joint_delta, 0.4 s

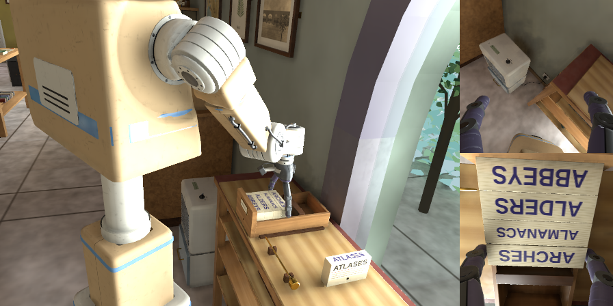R joints 40 -4 -13 42 -31 -80 -16, 470 -164 87, 1 0 -100, 50 87 1, 126, tips 0 -74 146, 0 72 147. L joints -8 -4 15 122 -28 -72 126, 413 302 200, 64 0 -77, 30 -92 25, 126, tips 0 74 146, 0 -74 147. Torso joints 743. Base. Camera -351 -682 667, 68 62 -40, 69 -72 5

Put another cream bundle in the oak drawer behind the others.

R493497520537479465510499t500500500i500499500 Lt500500500i500500500 B500500500
